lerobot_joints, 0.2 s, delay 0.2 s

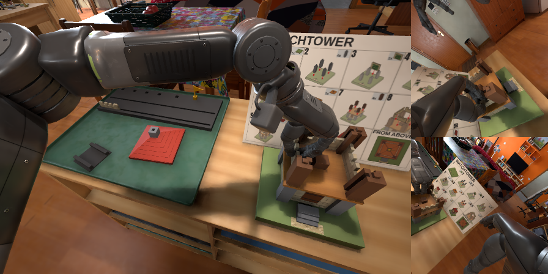R joints 150 81 -78 100 -79 104 -169, 429 -431 307, 0 0 -100, 98 22 0, 96, tips 15 -12 123, 21 106 124, 4 106 125, -13 107 122, -28 104 102. L joints 128 15 -94 93 118 -52 -20, 483 -115 132, 5 -3 -100, 6 100 -3, 2, tips 15 -37 124, 25 -54 125, 7 -55 125, -10 -39 58, -22 -41 51. Torso joints 88. Base. Camera 250 14 421, 65 16 -74, 17 -98 -6
{"right_j1.pos": 149.8, "right_j2.pos": 81.3, "right_j3.pos": -77.5, "right_j4.pos": 100.0, "right_j5.pos": -79.0, "right_j6.pos": 103.6, "right_j7.pos": -169.0, "right_grip.pos": 100, "right_thumb_x.pos": 15.0, "right_thumb_y.pos": -12.1, "right_thumb_z.pos": 123.1, "right_index_x.pos": 21.1, "right_index_y.pos": 105.6, "right_index_z.pos": 124.2, "right_middle_x.pos": 4.0, "right_middle_y.pos": 106.3, "right_middle_z.pos": 125.3, "right_ring_x.pos": -12.5, "right_ring_y.pos": 106.7, "right_ring_z.pos": 121.6, "right_little_x.pos": -28.1, "right_little_y.pos": 104.4, "right_little_z.pos": 102.2, "left_j1.pos": 127.7, "left_j2.pos": 14.8, "left_j3.pos": -94.2, "left_j4.pos": 93.0, "left_j5.pos": 117.5, "left_j6.pos": -51.9, "left_j7.pos": -20.1, "left_grip.pos": 2, "left_thumb_x.pos": 14.9, "left_thumb_y.pos": -37.3, "left_thumb_z.pos": 124.1, "left_index_x.pos": 24.6, "left_index_y.pos": -53.6, "left_index_z.pos": 125.4, "left_middle_x.pos": 6.9, "left_middle_y.pos": -55.0, "left_middle_z.pos": 125.2, "left_ring_x.pos": -9.7, "left_ring_y.pos": -38.6, "left_ring_z.pos": 57.8, "left_little_x.pos": -21.8, "left_little_y.pos": -41.4, "left_little_z.pos": 50.8, "t1.pos": 88.2, "forward.pos": 0.0, "left.pos": 0.0, "turn_left.pos": 0.0}

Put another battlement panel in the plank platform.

{"right_j1.pos": 149.8, "right_j2.pos": 81.2, "right_j3.pos": -77.5, "right_j4.pos": 100.0, "right_j5.pos": -79.0, "right_j6.pos": 103.6, "right_j7.pos": -169.0, "right_grip.pos": 100, "right_thumb_x.pos": 14.9, "right_thumb_y.pos": -12.0, "right_thumb_z.pos": 123.1, "right_index_x.pos": 21.1, "right_index_y.pos": 105.6, "right_index_z.pos": 124.3, "right_middle_x.pos": 3.9, "right_middle_y.pos": 106.3, "right_middle_z.pos": 125.3, "right_ring_x.pos": -12.6, "right_ring_y.pos": 106.7, "right_ring_z.pos": 121.6, "right_little_x.pos": -28.2, "right_little_y.pos": 104.3, "right_little_z.pos": 102.2, "left_j1.pos": 128.0, "left_j2.pos": 14.9, "left_j3.pos": -93.6, "left_j4.pos": 92.7, "left_j5.pos": 117.9, "left_j6.pos": -52.6, "left_j7.pos": -20.3, "left_grip.pos": 9, "left_thumb_x.pos": 14.9, "left_thumb_y.pos": -34.4, "left_thumb_z.pos": 124.4, "left_index_x.pos": 24.5, "left_index_y.pos": -57.7, "left_index_z.pos": 125.5, "left_middle_x.pos": 7.2, "left_middle_y.pos": -59.1, "left_middle_z.pos": 125.3, "left_ring_x.pos": -9.8, "left_ring_y.pos": -39.9, "left_ring_z.pos": 57.7, "left_little_x.pos": -21.4, "left_little_y.pos": -41.4, "left_little_z.pos": 50.7, "t1.pos": 88.2, "forward.pos": 0.0, "left.pos": 0.2, "turn_left.pos": 0.0}
